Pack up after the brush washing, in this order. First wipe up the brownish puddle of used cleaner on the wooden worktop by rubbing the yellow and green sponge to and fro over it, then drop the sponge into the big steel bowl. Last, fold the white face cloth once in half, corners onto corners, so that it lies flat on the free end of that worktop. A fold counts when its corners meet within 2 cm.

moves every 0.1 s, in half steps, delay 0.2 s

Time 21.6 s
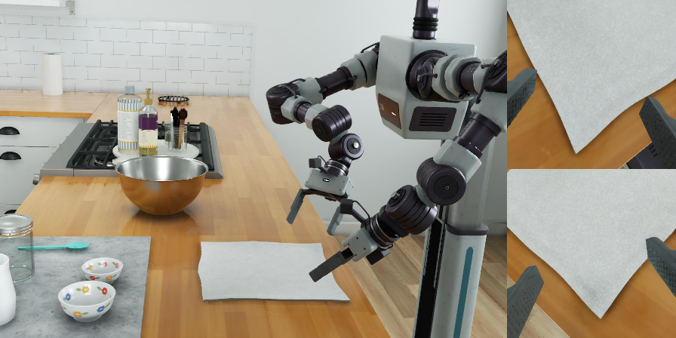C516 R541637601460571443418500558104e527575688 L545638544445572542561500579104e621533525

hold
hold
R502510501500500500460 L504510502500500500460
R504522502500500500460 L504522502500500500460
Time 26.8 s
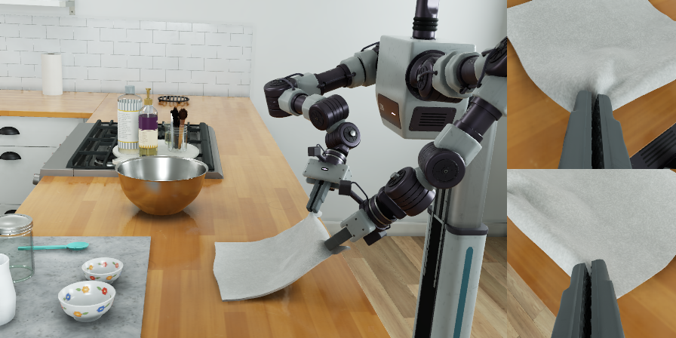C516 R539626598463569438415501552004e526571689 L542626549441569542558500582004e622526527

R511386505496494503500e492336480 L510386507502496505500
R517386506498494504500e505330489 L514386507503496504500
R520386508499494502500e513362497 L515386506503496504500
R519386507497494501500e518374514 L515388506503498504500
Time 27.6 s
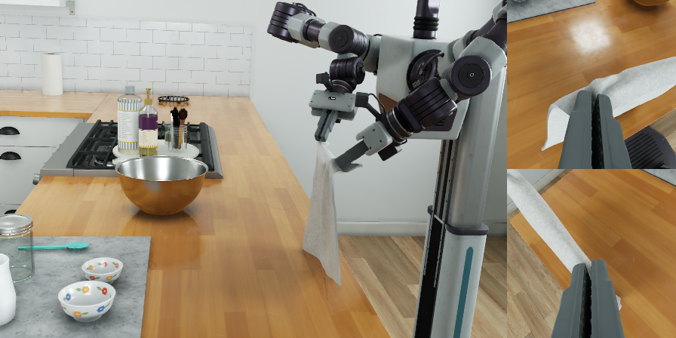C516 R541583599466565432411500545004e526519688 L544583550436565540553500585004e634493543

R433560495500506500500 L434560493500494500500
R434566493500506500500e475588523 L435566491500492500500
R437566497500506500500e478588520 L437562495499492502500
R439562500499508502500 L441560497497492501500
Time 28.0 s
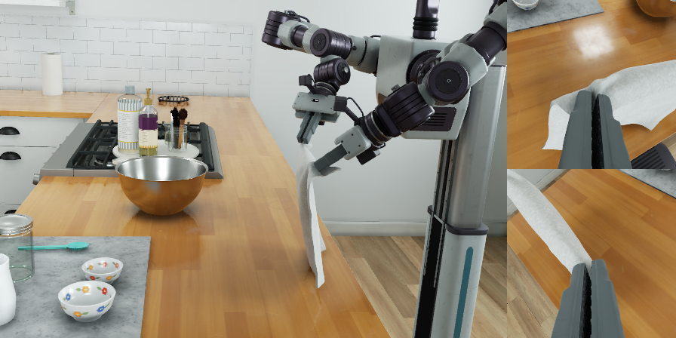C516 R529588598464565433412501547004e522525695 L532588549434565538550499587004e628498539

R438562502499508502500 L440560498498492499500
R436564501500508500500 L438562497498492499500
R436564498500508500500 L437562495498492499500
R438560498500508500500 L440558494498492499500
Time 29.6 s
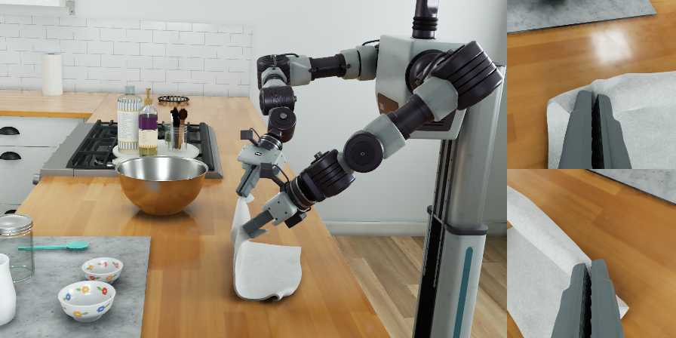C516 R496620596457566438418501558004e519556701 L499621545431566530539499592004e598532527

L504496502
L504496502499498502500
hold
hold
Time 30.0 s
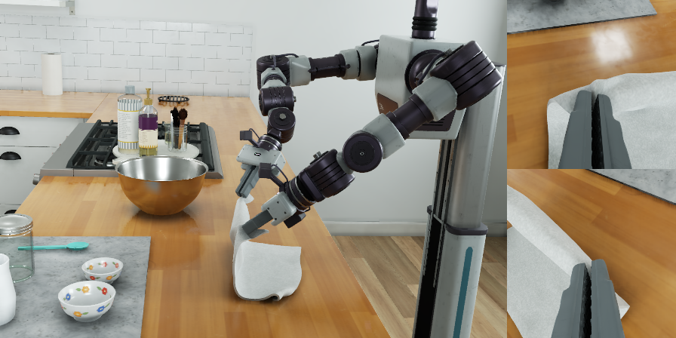C516 R496620596457566438418501558004e519556701 L499621545431566530539499592004e598532527

L504496502
R501496503e500500496 Le497504501
Re500502496 L504494502e502508501
Re498506495 Le504514500
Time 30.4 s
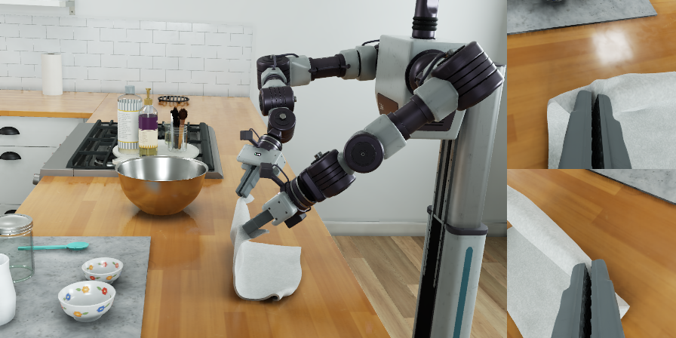C516 R496620596457566438418501558004e519556701 L499621545430566529538500592004e598532527

Re498510495 Le506518501
Re498512495 Le509522500
Re500514496 Le511524501
Re500514496 Le511526501
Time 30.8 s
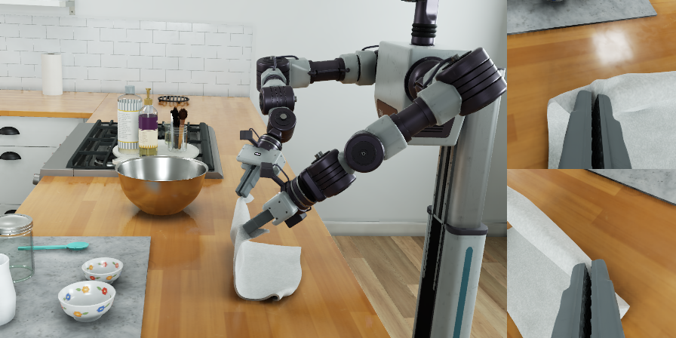C516 R496620596457566439418501558004e519557701 L499620545430566529538500592004e601534527

Re500516496 Le510528503
Re500514496 Le508526502
Re500514496 Le505524503
Re501512494 Le505524503
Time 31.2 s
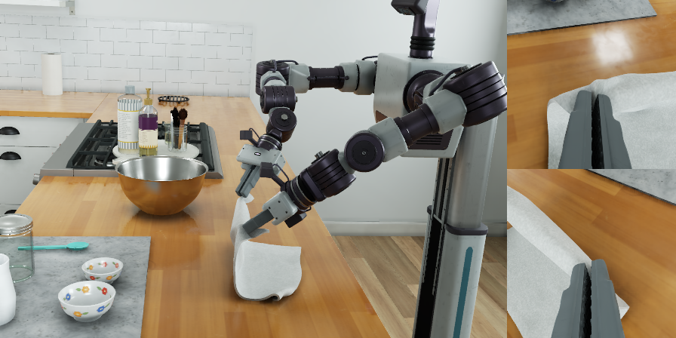C516 R496620596457566438418501558004e518560701 L499620545430565529538500592004e604540527

Re501514494 L504498502e504524505
R503498504e503512495 Le503520504
Re502510496 L503498504e501512503
Re502508496 Le497510501
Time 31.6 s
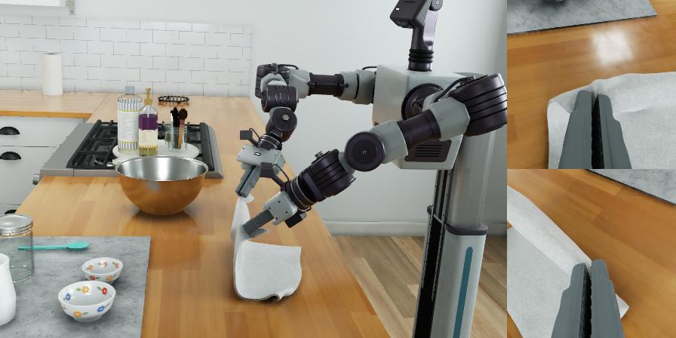C516 R496620596457566438418501558004e518562701 L499620545430565529538500592004e607545527

R501500503
hold
hold
hold
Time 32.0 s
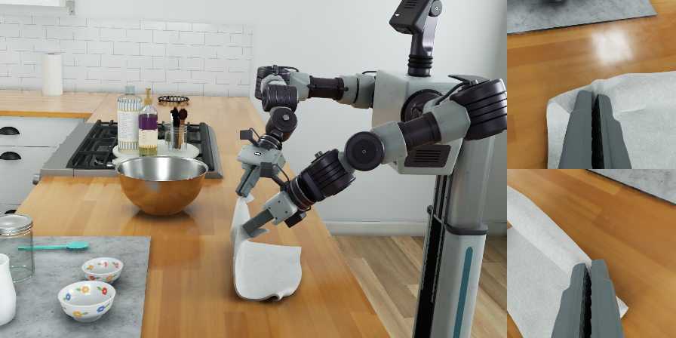C516 R496620596457566438418501558004e518564701 L499620546430566529538500592004e608547528

hold
R513508502500504500500 L506506501498504499500
R524518501500508500500 L510514503498512499500
R538530500503514499500 L514524503499520497500
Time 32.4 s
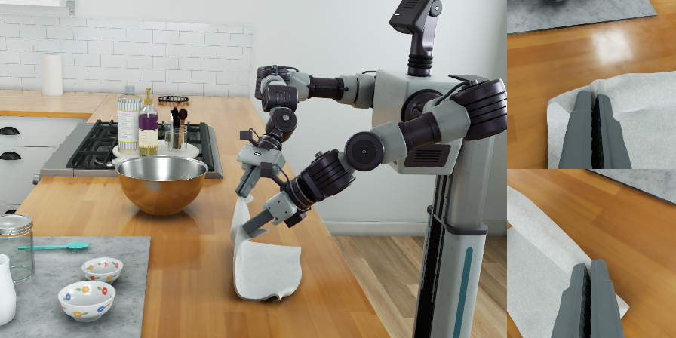C516 R496620596457566439419501558004e518564701 L499621546430566529539500592004e608547528

R547538500504518497500 L517532502497526496500
R555544499504520497500 L521540502497532496500
R557548498504522497500 L522544505497536496500
R559548499504522497500 L525548504496540495500
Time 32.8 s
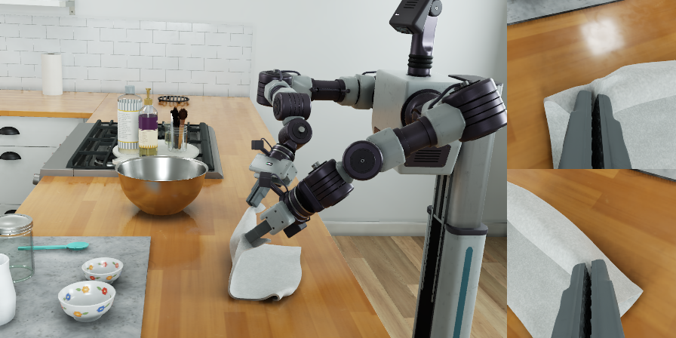C516 R503627595452567444425501566004e520566695 L501626546437568538552500585004e605547528

R559548499505522496500 L525548504496540495500
R555548502505520496500e538514425 L525546504497538496500
R549544501504518497500e539498428 L523540503496534498500
R540542500503514499500e533500440 L520536501496526498500
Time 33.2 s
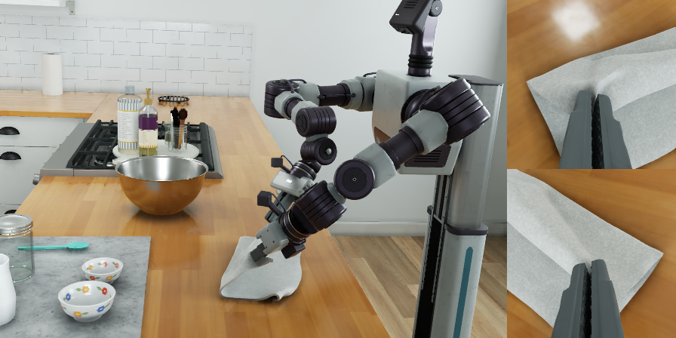C516 R515637594446570453435501576004e525571681 L506637546451570552573500569004e596549529

R531536500503510499500e526518459 L518532500498518499500
R524538501e515542479 L518538500
R519536503e508552493 L519540498
R515534501e507554499 L517538498
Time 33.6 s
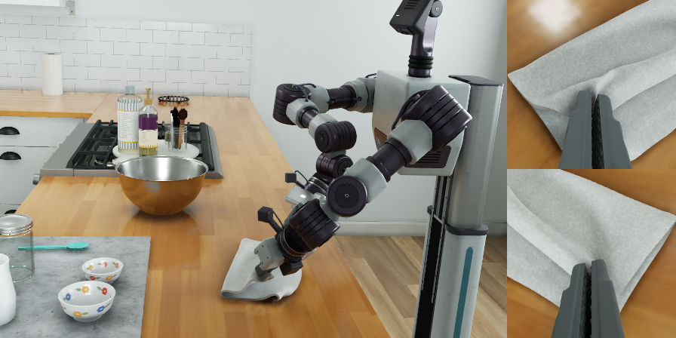C516 R522646594443571459442500582004e531572669 L509645545462572558583500555004e588552531

R513526500e507544499 L514530498
R511516501e504530500 L511518501
Re503512499 L506504501
hold
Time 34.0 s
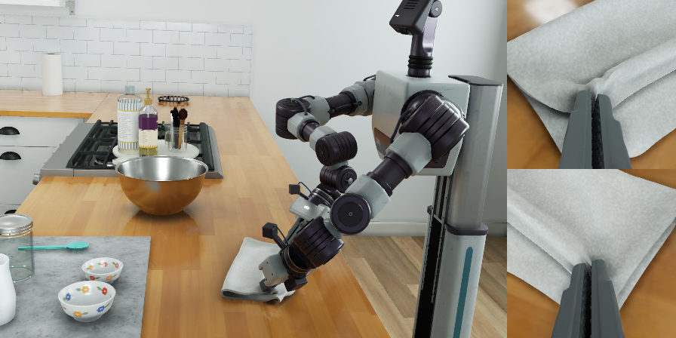C516 R525652593443571460443500582004e533582668 L512652545461572558583500555004e587557530

hold
R502500505500500500540 L503498499498500499540
R503498508500500500540e498486499 L500496496498500499540
R501496512500500500540e496478500 L499494493500500500540
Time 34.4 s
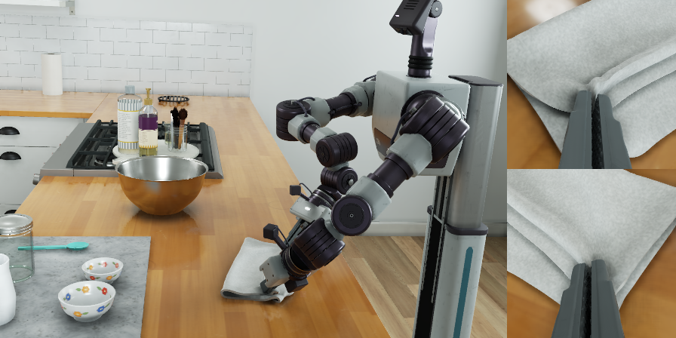C516 R525652593443571460443500582004e533583668 L512652545461571558583500555004e587558530

R503494513500500500537e496478500 L499494493500500500538
R503494513e498480499 L501494494
R501494512e498478499 L500492496
R500484509e496478500 L499484497
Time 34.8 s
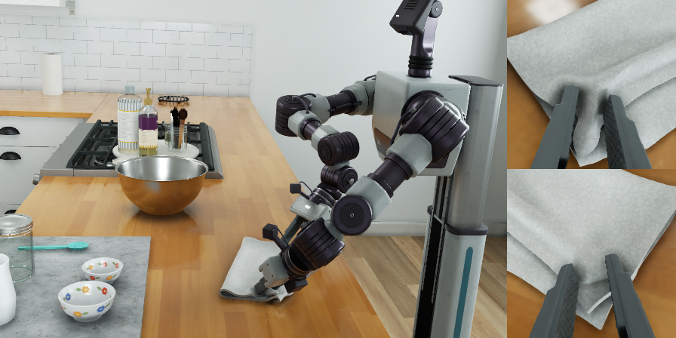C516 R525651595442571459443500582032e532580668 L511652543461572558583500556030e587558530

R502472505e496480500 L500470500
R502454505e496474500 L501452503
R505438507500500500540e496460498 L504434500500500500540
R510424516500500500540e501424498 L511422488500500500540
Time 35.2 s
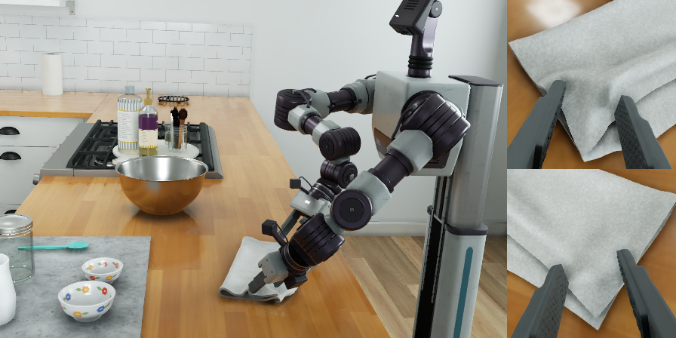C516 R525648596443571459442500582048e532576668 L511648542461572558583500556048e588556530

R516416526500500500540e508390497 L513414475500500500540
R518422532500500500540e512384504 L514422469500502500540
R518436532502500501539e517398506 L516436470500502500540
R510450525e516416508 L510450476500500500532
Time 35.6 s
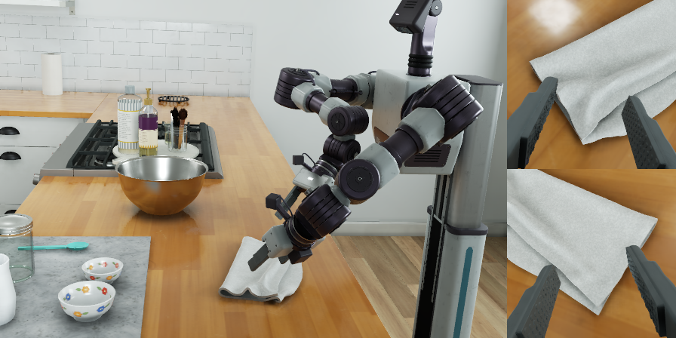C516 R526633599443571459442500582069e532561668 L512633538461572558583500556068e592548530

R508466520e519436503 L507466486
R505482512e510464503 L505480494
R504494506e504488502
hold
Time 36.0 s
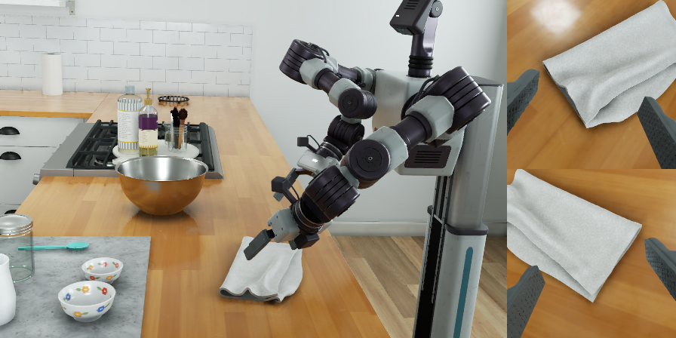C516 R528624604442571460442500582104e536543669 L514624533461572558583500556103e595544531

hold
hold
hold
hold
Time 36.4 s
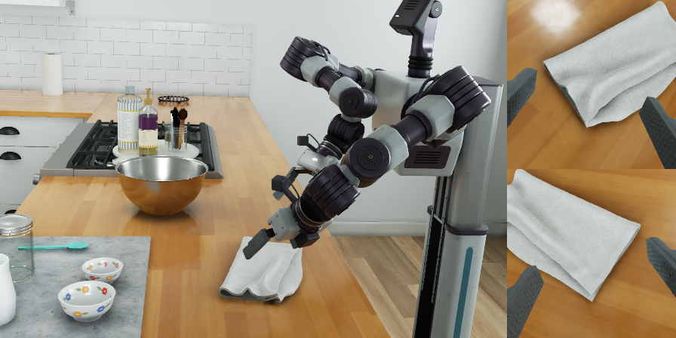C516 R528624604443571460442500582104e536541669 L514624533461572558583500556104e596543531

hold
L504498505
hold
hold
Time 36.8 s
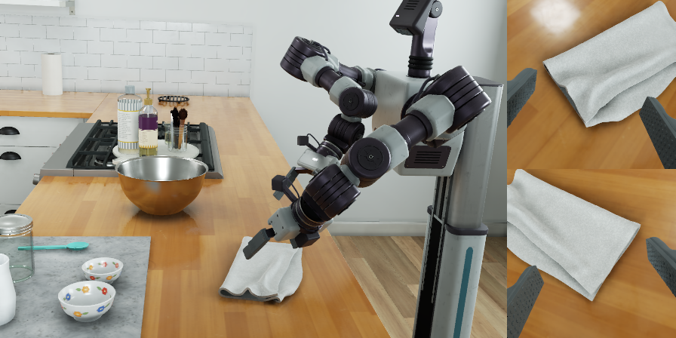C516 R528624604443571460442500582104e536541669 L514624533461572558583500556104e596543531

hold
L501498503502496496460
L500500500505492494460
L500502500511486492460
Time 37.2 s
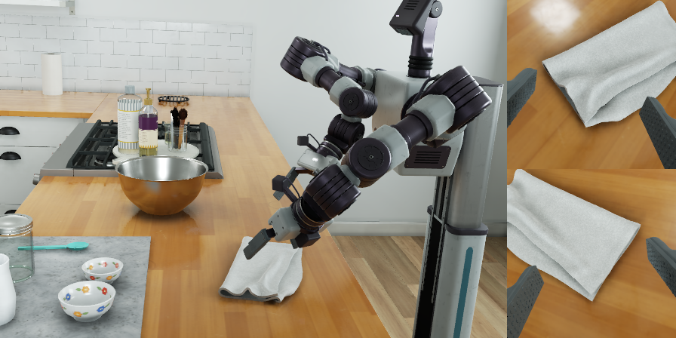C516 R528624604443571460442500582104e537541669 L514624533461572558583500556104e596543531

L498504499514480489460
L497506496518476487460
L497508496519474485460
L497510496521472486460
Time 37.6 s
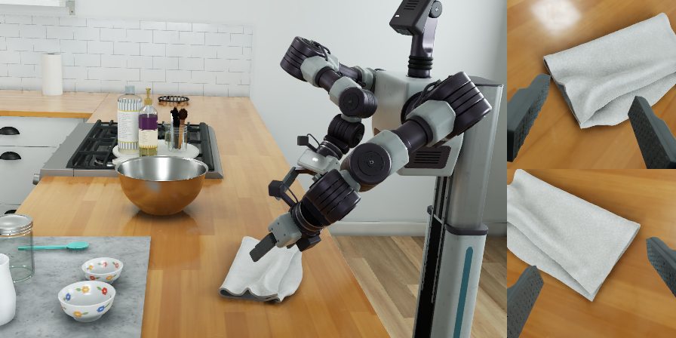C516 R528624604443571460442500582104e537541669 L513625533460570559576489564073e596546530

L496508495522470484460
L496510495522470484460
L495508497522470484460
L496508495522470484500
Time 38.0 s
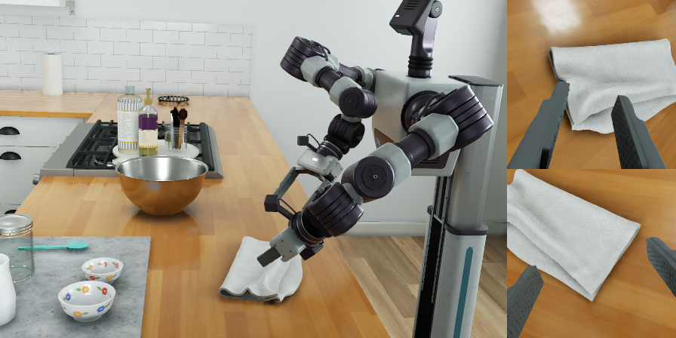C516 R528624604443571460442500582104e537541669 L512627531455565561560471575037e597552528

L496508495522470484500
L496510494520470483500
L496508494520470483500
L496508495522470484500
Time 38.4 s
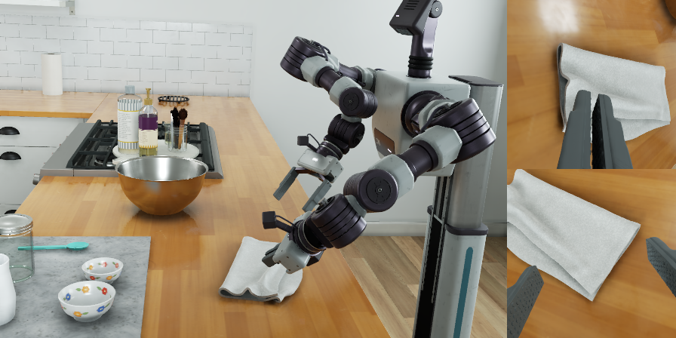C516 R528624604443571460442500582104e537541669 L510630530450561561539453579001e599557527

L496508495522472484500
L495510493522472484500
L495508493522470484500
L496510494522470484500e503512499
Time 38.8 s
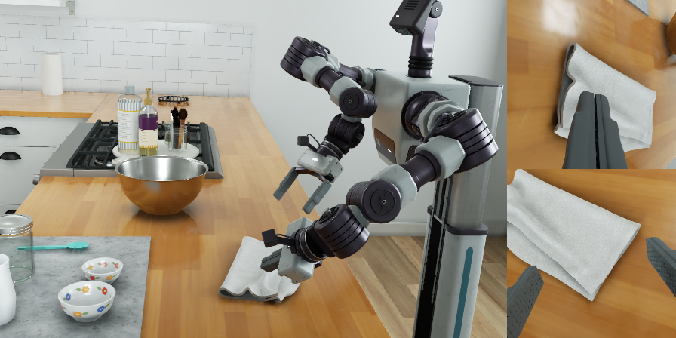C516 R528624604443571460442500582104e537541669 L509632528445559559516438577000e600561526

L496508494521470486500
L498510495520470483500
L496508494520470483500e497508501
L496508494522472484500e495506502
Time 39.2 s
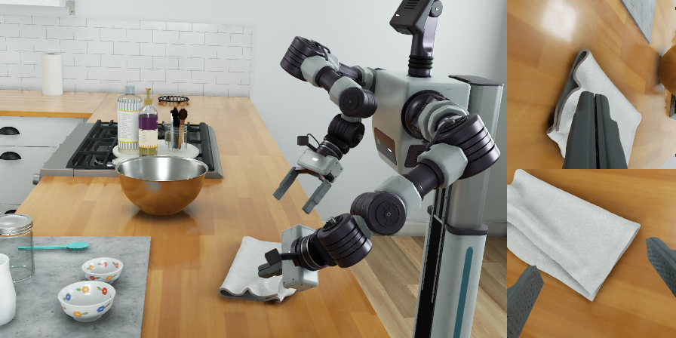C516 R528624604442571460442500582104e536541669 L507635526439556556493426567000e601564526

L494508495522472484500e492506503
L496510494522470484500e496508500
L496510494522470484500e496506503
L497510492522470484500e495506502
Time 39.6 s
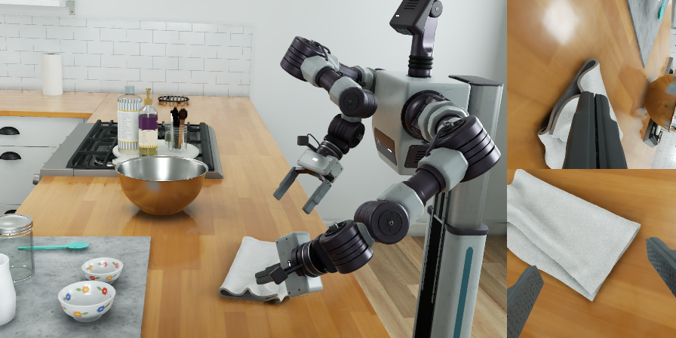C516 R528624604443571460442500582104e536541669 L506637524435556552472419552000e602565526

L496510494522470484500e495506502
L496510494520470483500e497506501
L499510493519472485500e496508498
L498506495518474487500e494504499
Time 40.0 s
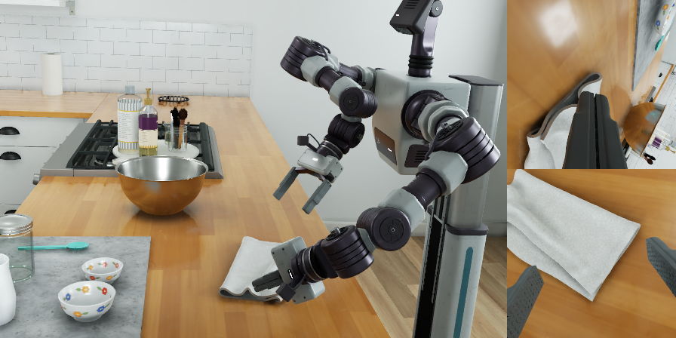C516 R528624604443571460442500582104e536541669 L504640522431556546453417531000e601566526

L500506496514478489500
L501504498511484492500
L501502498508490493500
L502498501505494496500
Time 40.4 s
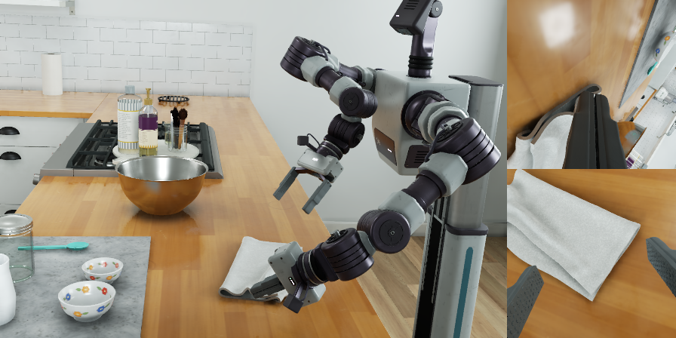C516 R528624604443571460442500582104e536541669 L503643520429557541442419513000e602566526

hold
hold
hold
hold
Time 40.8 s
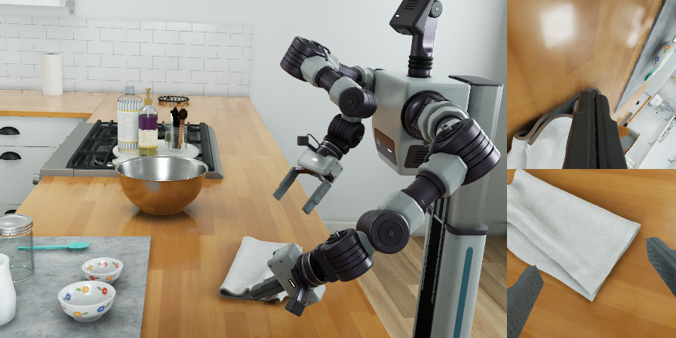C516 R528624604443571460442500582104e536541669 L503643520429558540440421508000e602566526

R501502498500498500500 L503494508496504503520
R500504496500496500500 L504490513493508505500
R498506495500496500500e493506505 L507484522491514509500
R496506494500496500500e499498502 L509480527487518511500
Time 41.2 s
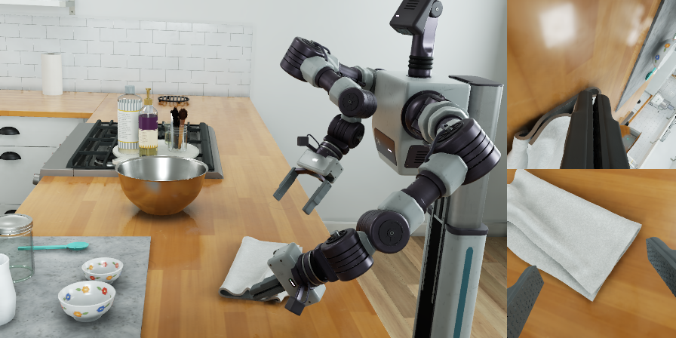C516 R528624603443571459442499581104e536542669 L503643520429558541441420510006e602566526

R496506494500496500500e502494501 L508476533484524514500e497484501
R499506493500494500500e502496501 L510474537481526515500
R498508490498492499500e495506504 L509472539480528517500
R495512488499492502500 L511474539480528517525
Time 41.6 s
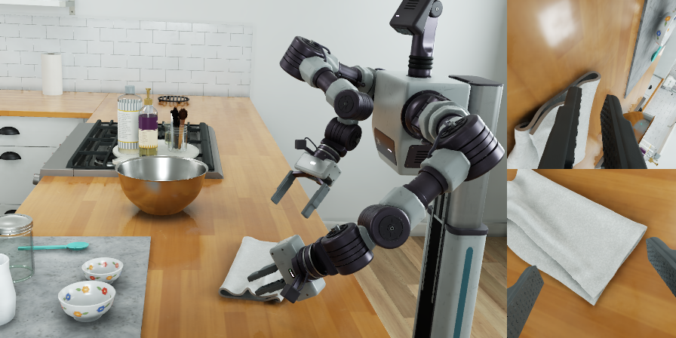C516 R527626601444572458439499579104e536541670 L504640525430556545450417526020e603564526

R492514485499492502500 L510478541480530517500
R495516484500490500500 L511482539478530516500
R494514486500490500500 L511488531479528514500
R494514486500490500500 L508492520481528515500
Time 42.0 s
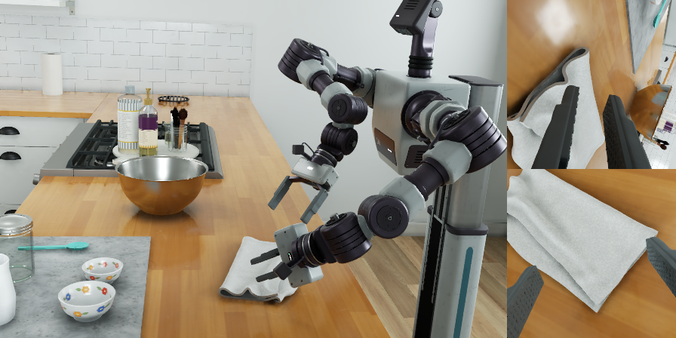C516 R526629598446571455435499576104e535543670 L506636533433555551467417546029e604561526

R495516484498490499500 L508496515480530517500
R494516481498488499500 L507498513480530517500
R494518481499488502500 L507496513480528517500
R494516481499488502500e485538508 L507498513480528517500
